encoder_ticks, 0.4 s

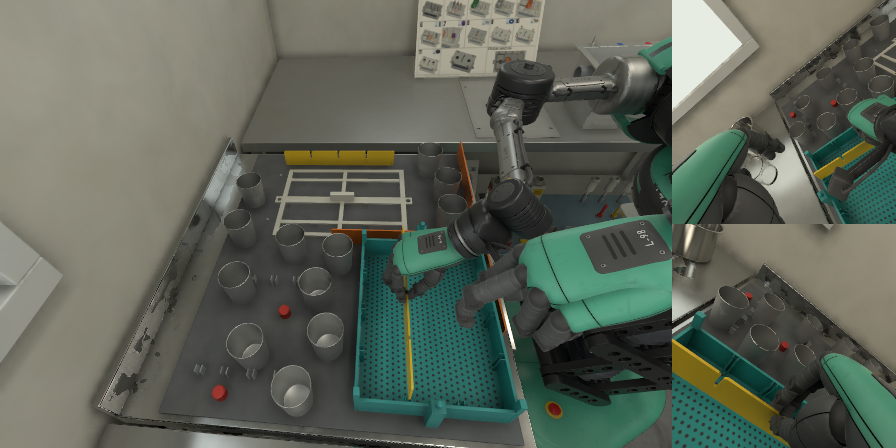R joints 105 -3 -88 77 50 -85 82, 569 160 115, 10 1 -99, 100 -1 10, 0, tips 15 40 124, 23 53 126, 7 53 125, -10 43 56, -22 42 51. L joints 135 73 -83 112 90 -93 39, 476 292 312, 0 0 -100, -100 0 0, 96, tips 15 12 123, 23 -106 124, 6 -106 125, -10 -40 66, -21 -39 60. Torso joints 176. Base. Camera 627 462 624, 11 -66 -74, -99 -8 -7
3245,2012,1048,2924,2621,1082,2980,0,15,40,124,23,53,126,7,53,125,-10,43,56,-22,42,51,3581,2879,1104,3328,3071,990,2496,96,15,12,123,23,-106,124,6,-106,125,-10,-40,66,-21,-39,60,176,0,0,2048

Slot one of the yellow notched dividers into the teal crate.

3237,2010,1038,2922,2615,1081,2978,0,17,56,117,21,42,122,5,45,121,-10,43,55,-21,41,52,3581,2880,1104,3328,3071,990,2495,96,15,12,123,23,-106,124,5,-106,125,-10,-40,66,-20,-38,61,176,0,0,2048
